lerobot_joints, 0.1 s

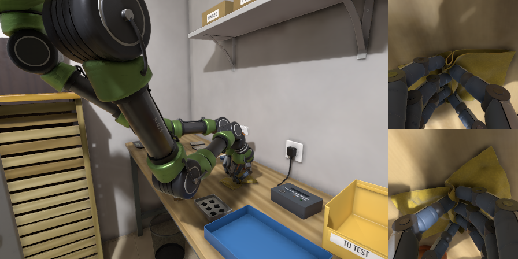R joints -11 23 81 157 72 54, 668 -129 821, 8 17 -98, -78 62 5, 0, tips 0 -6 144, 12 11 145, -12 6 147. L joints -22 45 42 20 -53 163, 702 -86 821, -12 -12 -98, 81 -58 -3, 0, tips 0 4 145, 12 -19 146, -12 -8 149. Torso joints 589. Camera -73 -571 1237, 70 67 -22, 69 -73 -2
{"right_j1.pos": -10.8, "right_j2.pos": 22.8, "right_j3.pos": 81.1, "right_j4.pos": 157.3, "right_j5.pos": 72.2, "right_j6.pos": 54.2, "right_grip.pos": 0, "right_thumb_x.pos": 0.0, "right_thumb_y.pos": -6.2, "right_thumb_z.pos": 144.4, "right_index_x.pos": 11.5, "right_index_y.pos": 11.4, "right_index_z.pos": 144.6, "right_middle_x.pos": -11.5, "right_middle_y.pos": 6.2, "right_middle_z.pos": 147.3, "left_j1.pos": -22.0, "left_j2.pos": 45.5, "left_j3.pos": 42.4, "left_j4.pos": 20.0, "left_j5.pos": -52.8, "left_j6.pos": 163.0, "left_grip.pos": 0, "left_thumb_x.pos": 0.0, "left_thumb_y.pos": 3.9, "left_thumb_z.pos": 145.5, "left_index_x.pos": 11.5, "left_index_y.pos": -19.0, "left_index_z.pos": 145.8, "left_middle_x.pos": -11.5, "left_middle_y.pos": -8.0, "left_middle_z.pos": 148.9, "t1.pos": 589.4}

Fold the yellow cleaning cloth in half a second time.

{"right_j1.pos": -10.8, "right_j2.pos": 22.8, "right_j3.pos": 81.0, "right_j4.pos": 157.3, "right_j5.pos": 72.2, "right_j6.pos": 54.2, "right_grip.pos": 16, "right_thumb_x.pos": 0.0, "right_thumb_y.pos": -23.2, "right_thumb_z.pos": 145.9, "right_index_x.pos": 11.5, "right_index_y.pos": 27.0, "right_index_z.pos": 146.6, "right_middle_x.pos": -11.5, "right_middle_y.pos": 20.3, "right_middle_z.pos": 147.3, "left_j1.pos": -22.0, "left_j2.pos": 45.5, "left_j3.pos": 42.3, "left_j4.pos": 20.0, "left_j5.pos": -52.8, "left_j6.pos": 162.9, "left_grip.pos": 19, "left_thumb_x.pos": 0.0, "left_thumb_y.pos": 23.5, "left_thumb_z.pos": 146.4, "left_index_x.pos": 11.5, "left_index_y.pos": -30.0, "left_index_z.pos": 146.8, "left_middle_x.pos": -11.5, "left_middle_y.pos": -23.0, "left_middle_z.pos": 147.9, "t1.pos": 589.3}
